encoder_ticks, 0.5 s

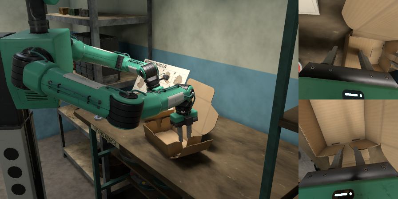R joints 76 33 -89 86 76 -79 -58, 655 -159 84, 7 2 -100, 92 38 7, 31. L joints 64 35 -75 109 56 -81 95, 584 88 118, 31 -16 -94, 36 -90 27, 60. Torso joints 706. Base. Camera 431 -1245 669, 6 94 -35, 100 -7 -1
2916,2421,1033,3032,2912,1145,1391,31,2776,2444,1193,3294,2682,1122,3123,60,706,0,0,2048

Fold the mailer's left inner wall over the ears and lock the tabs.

2909,2396,1025,2986,2938,1116,1367,11,2770,2445,1195,3295,2673,1136,3126,60,705,0,0,2048
